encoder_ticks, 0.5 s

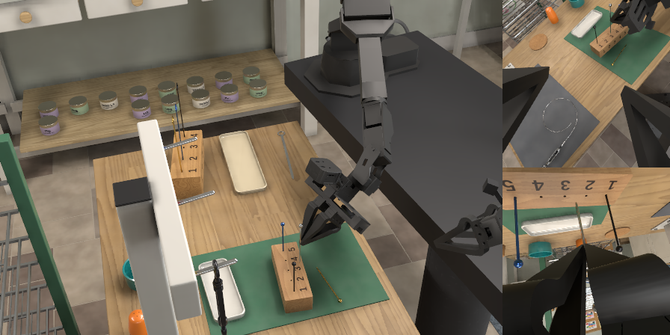R joints 67 46 75 -64 48 99, 419 22 120, 77 10 -63, -14 99 -1, 1. L joints 40 -34 145 9 19 138, 297 260 283, 56 -53 -64, -83 -40 -40, 66. Camera 773 759 932, -26 -74 -62, -93 37 -5
2809,2573,2904,1322,2600,3179,1,2501,1657,3703,2146,2261,3622,66

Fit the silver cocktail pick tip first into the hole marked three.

2781,2586,2914,1319,2571,3200,0,2501,1657,3703,2146,2261,3622,66
